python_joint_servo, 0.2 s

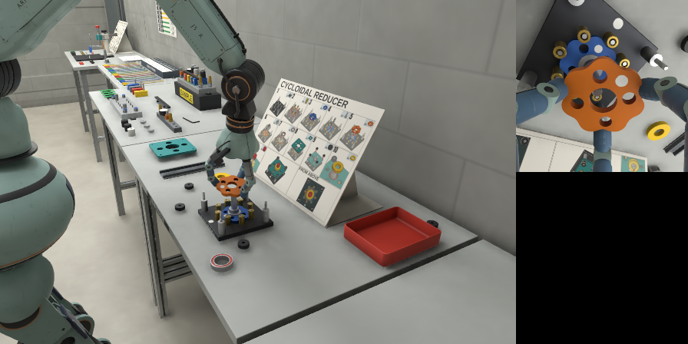R joints 43 42 99 20 44 -139, 388 -306 899, 5 21 -98, 16 96 21, 57, tips 0 -41 147, 36 22 146, -23 14 144. Torso joints 318. Base. Camera -131 -946 1305, 62 67 -42, 73 -68 0
arm.servo_j([0.750, 0.735, 1.727, 0.343, 0.766, -2.418])
arm.gripper.move(0.057)
arm.move_thumb(0.000, -0.041, 0.147)
arm.move_index(0.036, 0.022, 0.146)
arm.move_middle(-0.023, 0.014, 0.144)
torso.move(0.318)
base.move(0.000, 0.000, 0.000)

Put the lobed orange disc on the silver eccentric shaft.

arm.servo_j([0.749, 0.742, 1.726, 0.345, 0.756, -2.424])
arm.gripper.move(0.042)
arm.move_thumb(0.000, -0.026, 0.143)
arm.move_index(0.021, 0.004, 0.140)
arm.move_middle(-0.018, 0.011, 0.142)
